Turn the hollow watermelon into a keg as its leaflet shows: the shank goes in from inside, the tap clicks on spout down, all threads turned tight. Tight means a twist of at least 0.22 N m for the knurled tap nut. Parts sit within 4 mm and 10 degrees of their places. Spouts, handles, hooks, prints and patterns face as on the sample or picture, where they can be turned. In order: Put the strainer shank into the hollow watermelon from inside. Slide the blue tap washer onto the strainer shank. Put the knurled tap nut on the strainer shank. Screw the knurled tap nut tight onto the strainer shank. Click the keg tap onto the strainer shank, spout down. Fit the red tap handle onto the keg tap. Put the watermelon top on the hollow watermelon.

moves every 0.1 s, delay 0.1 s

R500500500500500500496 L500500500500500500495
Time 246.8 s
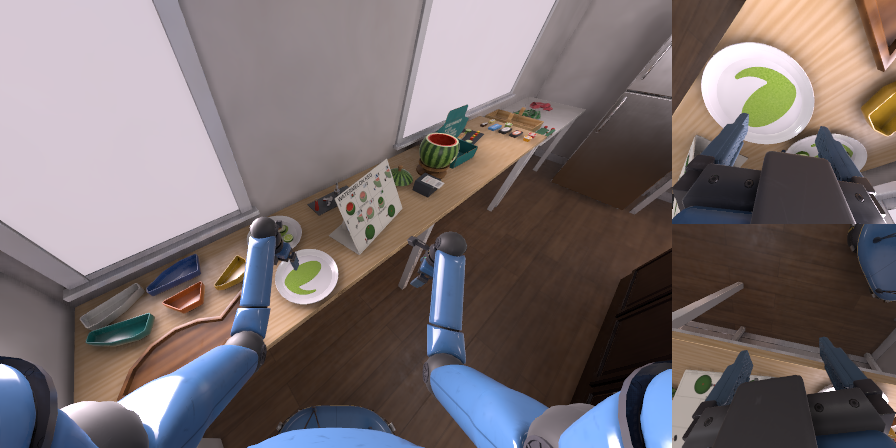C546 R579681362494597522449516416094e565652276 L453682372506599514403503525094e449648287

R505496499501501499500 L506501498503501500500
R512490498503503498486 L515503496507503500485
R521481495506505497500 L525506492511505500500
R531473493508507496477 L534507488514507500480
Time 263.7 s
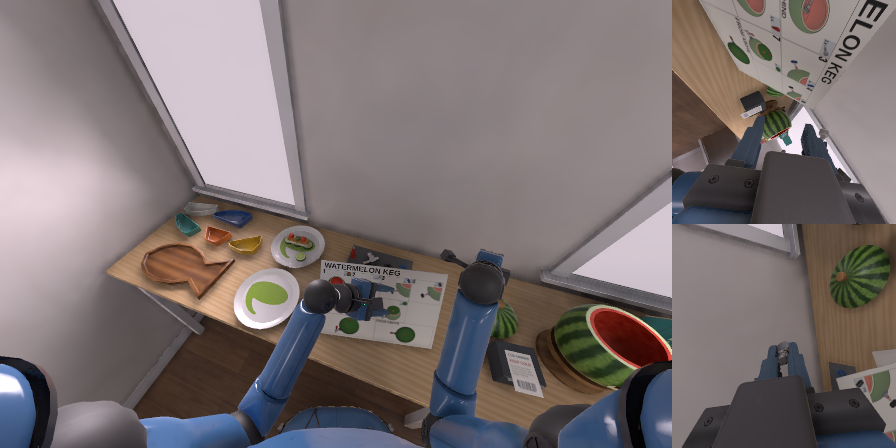C546 R611635341561553559483581444015e559659251 L540653323579557524522439576052e454659251

B473471464
B475473467
B478476471
B481479475
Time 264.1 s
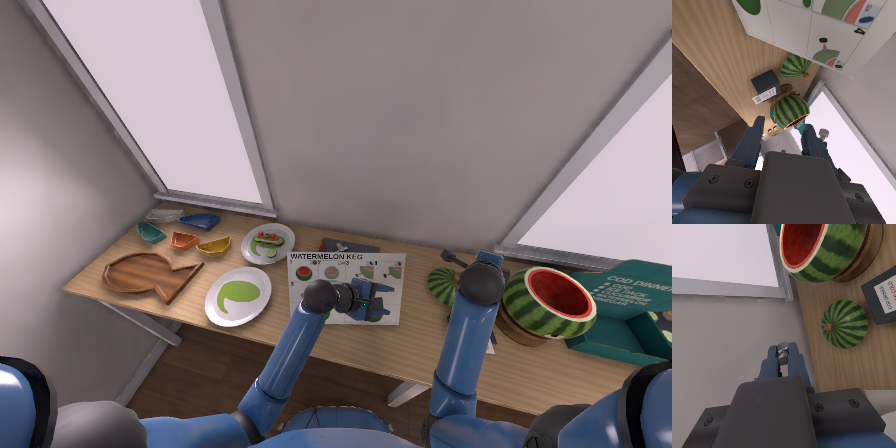C546 R611635341561553558483581444015e560659249 L540654323579557524522439576052e455659250

B484482479
R498499501 B487485483
B490489486
B494493491
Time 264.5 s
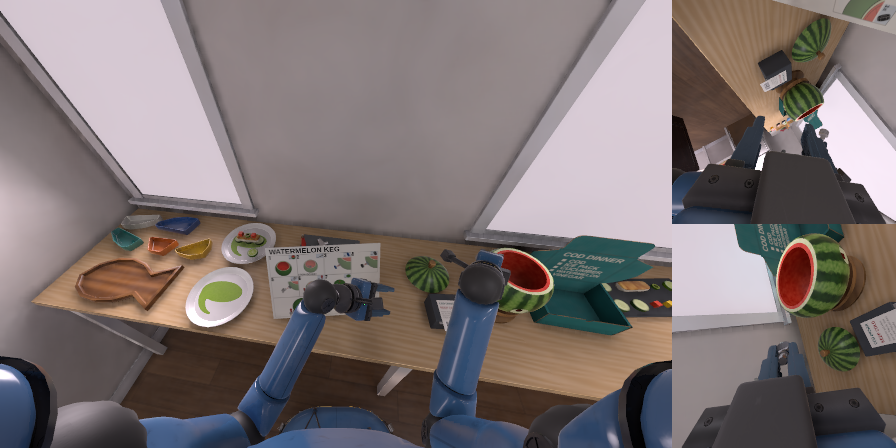C546 R611635342561553559483581444015e558659252 L540653323579557524522439576052e453659252

B497497496
B500497497
B501493493
B501486487
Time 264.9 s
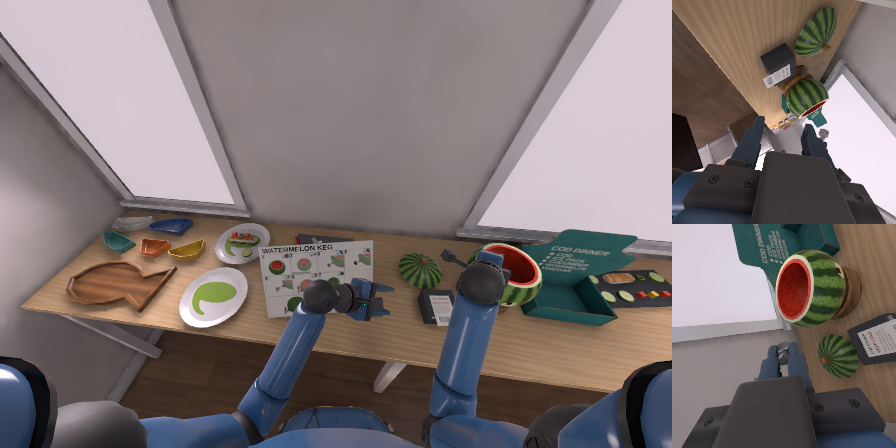C546 R611635341562553559483581444015e559659251 L540653323579557524522439576052e454659252

B501478481
B502471475
B503465469
B503460463
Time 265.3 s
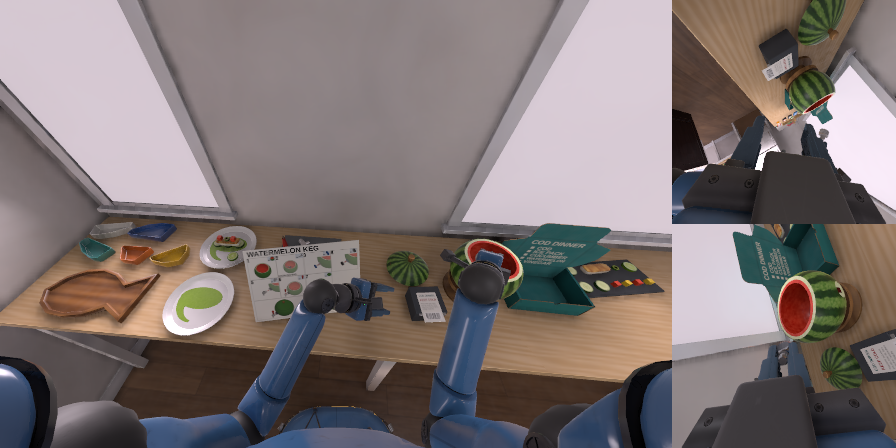C546 R612635341562553558484581444015e560659251 L540653323579557524521439576052e455659251

B503456459
B503452455
B503448452
B502445450
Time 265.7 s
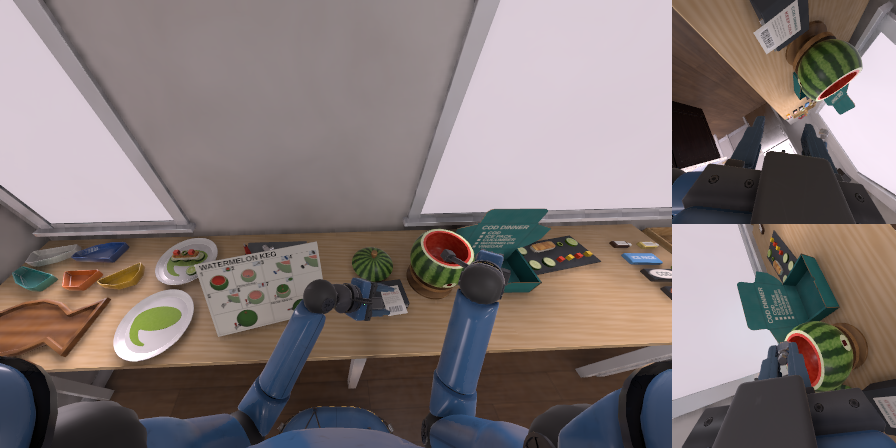C546 R612635341562553558484581444015e559659251 L540654323579557524521439576052e455659251

B502443448
B503443447
B503443447
B503443448
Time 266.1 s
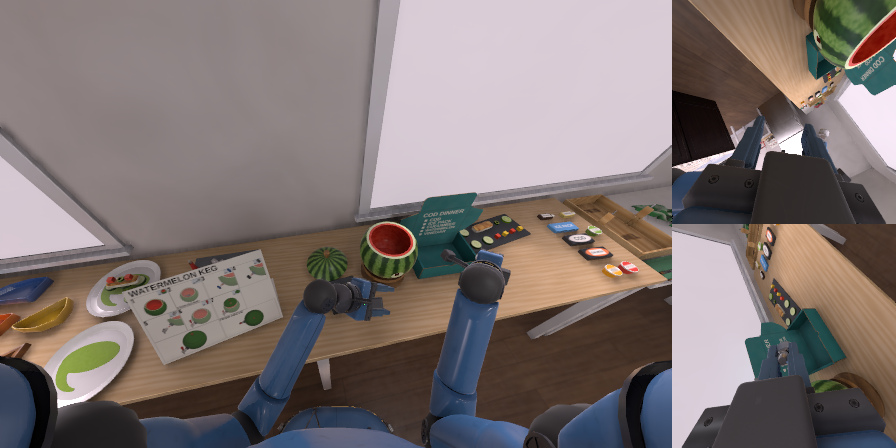C546 R611635341561553558483581444015e558659251 L540654323579557524522439576052e453659251

B503445450
B503448452
B503451454
B503454458
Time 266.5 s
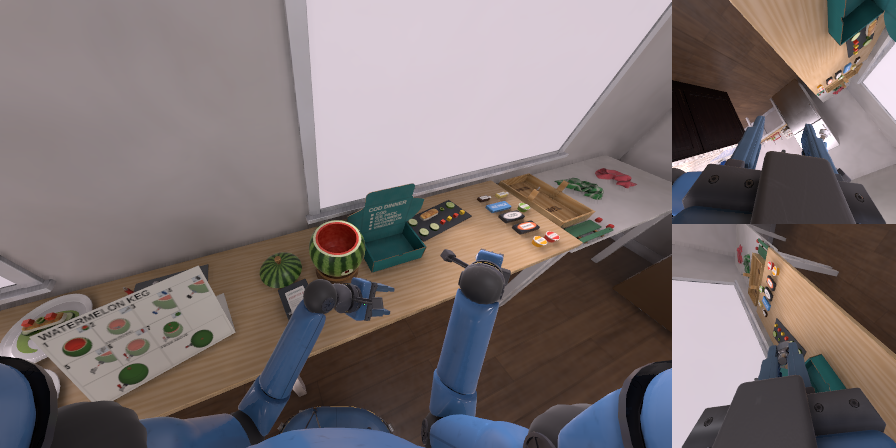C546 R611635341561553558483581444015e558659251 L540654323579557524522439576052e454659251

B502459462
B502465468
B502472473
B502478479
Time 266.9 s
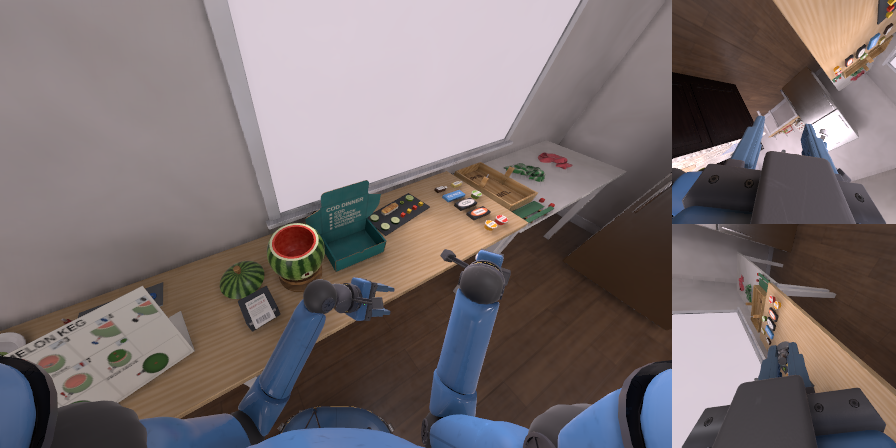C546 R611636341561553558483581444015e557659251 L539654323578557524522439576052e453659251

B502484485
B501491492
hold
hold
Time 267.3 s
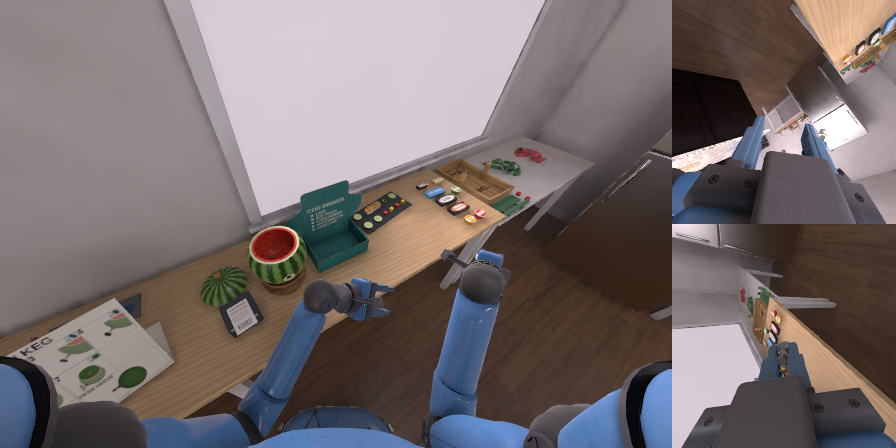C546 R611636341561553559483581444015e558659251 L540654323578557524522439576052e453659251

hold
hold
hold
hold
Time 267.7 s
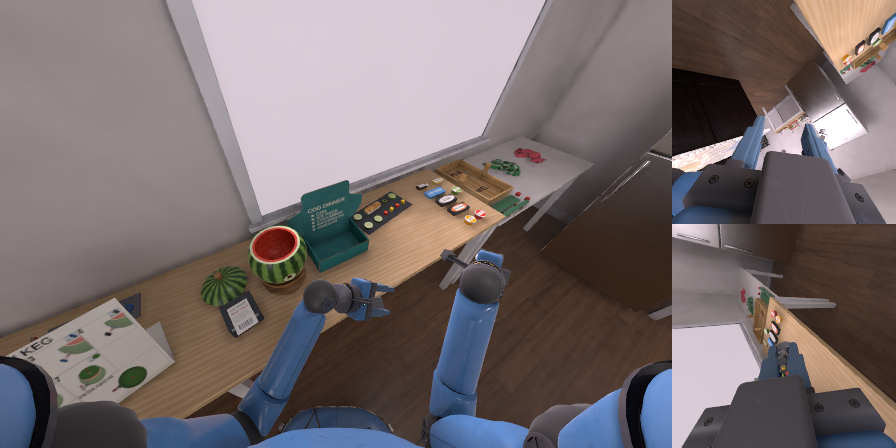C546 R611635341562553558484581444015e559659251 L540653323579557524521439576052e455659251

hold
hold
hold
hold
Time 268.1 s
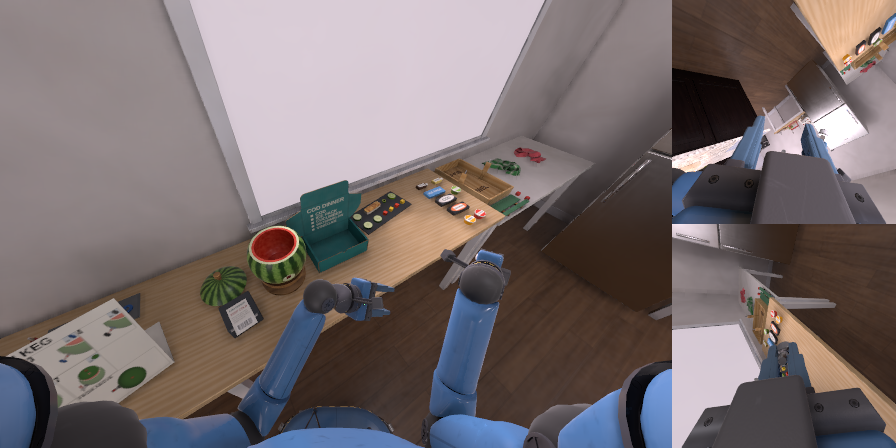C546 R611635341561553558483581444015e558659251 L540654323579557524522439576052e453659251

R492506502499496499500 L501499505499503500500
R484514504498491497500 L503498511497507500500
R477520506498487496500 L504499515497509500500
R472524507498485495500 L505502516497510500500
